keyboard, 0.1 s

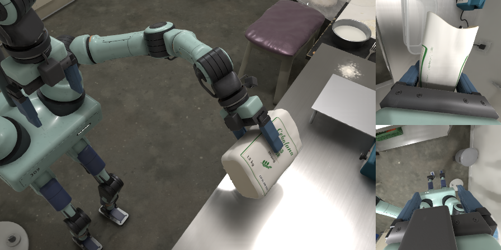R -255 480 433, 0 100 0, -58 0 -82, 94. L 176 659 453, 53 70 -47, 55 -71 -44, 77. Camera 823, 0 79 62, 100 0 0

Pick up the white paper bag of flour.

L> a1 f1 w1 i1 q1 x3
